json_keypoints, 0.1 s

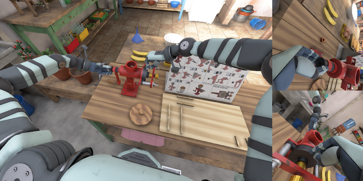R 540 50 220, 4 25 -97, 16 95 26, 0, tips 13 42 98, 24 43 106, 4 35 99, -8 34 51. L 536 265 169, 1 -100 0, -53 -1 85, 20, tips 19 -23 104, 16 -59 106, 2 -53 105, -11 -50 102. Base. Camera 121 18 606, 56 13 -82, 23 -97 0
{"right": {"points": [534.9, 19.5, 336.0, 538.4, 40.5, 217.4, 541.6, 59.5, 222.6], "thumb": [13.3, 42.4, 97.9], "index": [23.8, 42.6, 105.6], "middle": [4.1, 34.7, 98.6], "ring": [-8.4, 34.2, 51.3]}, "left": {"points": [534.9, 385.3, 169.6, 525.7, 265.2, 186.1, 546.8, 265.5, 152.4], "thumb": [18.8, -23.3, 104.0], "index": [16.3, -58.6, 105.7], "middle": [2.2, -52.7, 104.5], "ring": [-10.7, -50.5, 102.2]}, "base": [0.0, 0.0, 0.000]}

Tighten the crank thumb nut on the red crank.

{"right": {"points": [537.6, 19.8, 329.1, 541.1, 39.5, 210.3, 544.4, 58.7, 215.3], "thumb": [6.6, 37.6, 99.2], "index": [23.8, 43.6, 105.6], "middle": [4.1, 40.6, 102.6], "ring": [-8.4, 34.2, 51.7]}, "left": {"points": [536.7, 383.7, 168.4, 530.9, 263.6, 179.3, 544.8, 263.8, 157.2], "thumb": [16.7, -28.8, 102.5], "index": [16.6, -54.1, 104.7], "middle": [2.3, -51.9, 104.1], "ring": [-10.7, -50.4, 102.2]}, "base": [-0.1, 0.0, 0.000]}
